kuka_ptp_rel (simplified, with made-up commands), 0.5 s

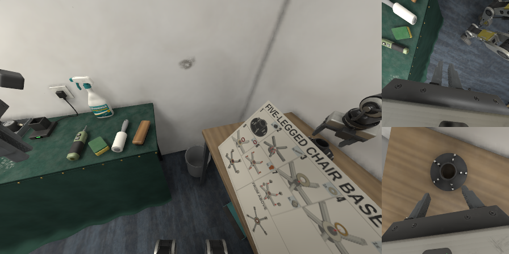R joints 81 81 -94 85 -105 65 52, 444 -552 131, 23 -21 -95, -67 -74 0, 76. L joints 105 94 -81 131 -74 108 -23, 269 360 301, 0 -1 -100, -89 -46 0, 14. Torso joints 436. Base. Head 0 46. Camera 120 0 530, 69 0 -72, 0 -100 0

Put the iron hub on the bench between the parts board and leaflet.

R: PTP_REL {A1 -4.39, A2 -4.73, A3 -1.07, A4 -11.83, A5 0.09, A6 -8.73, A7 -2.15}
